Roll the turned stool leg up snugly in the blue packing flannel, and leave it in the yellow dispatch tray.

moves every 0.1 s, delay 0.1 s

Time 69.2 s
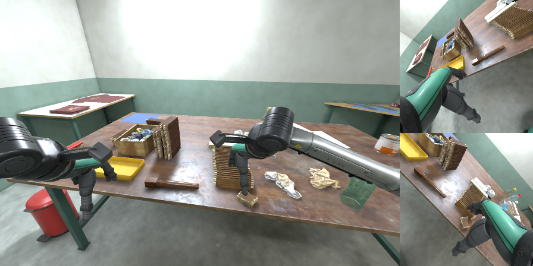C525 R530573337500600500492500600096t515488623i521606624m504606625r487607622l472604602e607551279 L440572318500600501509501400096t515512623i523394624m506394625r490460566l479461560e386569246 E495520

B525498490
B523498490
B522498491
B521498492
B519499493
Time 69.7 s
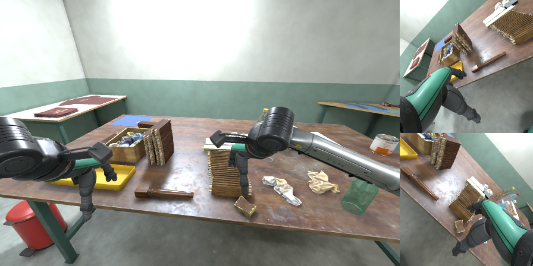C525 R530573337500600501492499600096t515488623i521606624m504606625r487607622l472604602e607551279 L440572318500600501509501400096t515512623i523394624m506394625r490460566l479461560e385569247 E495520

B518499493
B516499493
B515499494
B513499495
B511499496
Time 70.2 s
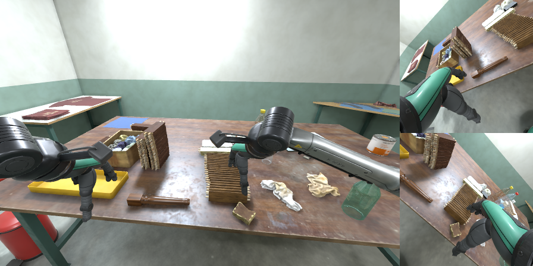C525 R530573337500600501492499600096t515488623i521606624m504606625r487607622l472604602e607551279 L440572318500600501509501400096t515512623i523394624m506394625r490460566l479461560e386569247 E495520

B509499496
B508499497
B506499498
B505500498
hold
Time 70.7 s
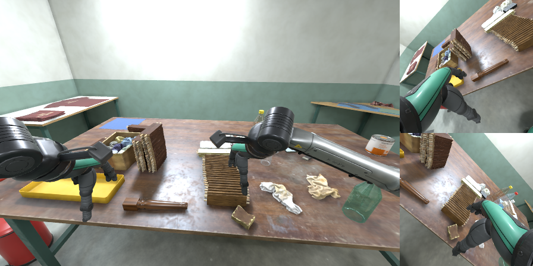C525 R530573337500600501492499600096t515488623i521606624m504606625r487607622l472604602e607551280 L440572318500600501509501400096t515512623i523394624m506394625r490460566l479461560e386569248 E495520

hold
hold
hold
hold
hold
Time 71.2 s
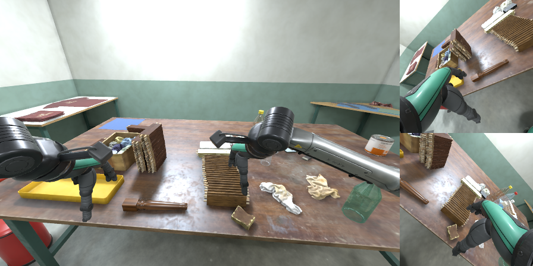C524 R530573337500600501492499600096t515488623i521606624m504606625r487607622l472604602e607551280 L440572318500600501509501400096t515512623i523394624m506394625r490460566l479461560e386570249 E495520

L501504505t500498501i500505501m500502500
L502508511500501500500t500493501i500511501m500508500
L505515519500502500500t500489501i500514501m500512500
L507522528500502500500t500487501i501512500m500512500
L508528536500502500500t500488500i501510500m500512500
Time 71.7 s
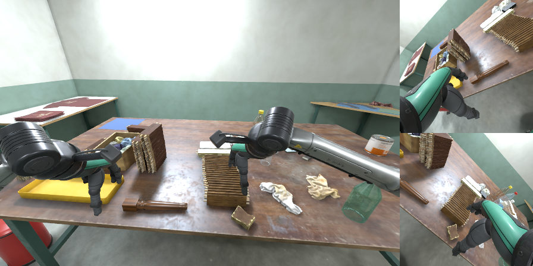C524 R530573337500600501492499600096t515488623i521606624m504606625r487607622l472604602e607551280 L441577324500600500507500400082t515503624i523408626m506404625r490460566l479461560e387571250 E495520

L509531540500503500500t500490500i500504500m500506500
L510533542501503499500t500495500i500503500m500505500
L510534543501503499500t500497500m500502500
L510534542501503500500t500491500i500506500m500505500r500500498l500499498
L510533542501503500500t500499500i500501500m500501500r500500499l501500500
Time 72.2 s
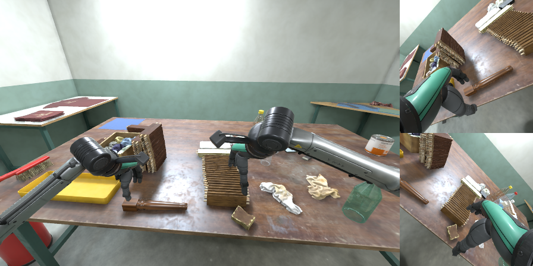C525 R530573337500600501492499600096t515488623i521606624m504606625r487607622l472604602e607551280 L446594346500600499502499400061t515491625i524416626m506414625r490460566l479461560e397577258 E495520

L509534539501503500500i500499500m500501500r500500501l500500501
L508534534501502500500r500500501
L506535526501502500500
L504535518
L502531509
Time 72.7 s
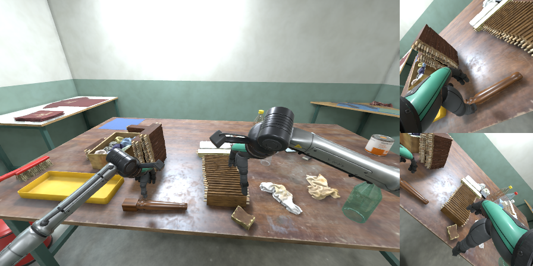C525 R530573337500600501492499600096t515488623i521606624m504606625r487607622l472604602e607551280 L449613364499600499497499400059t515490625i524416626m506416625r490460566l478461560e408581266 E495520

L501527503l501500500
L500520500
L500512500501500499500
L500506500
hold
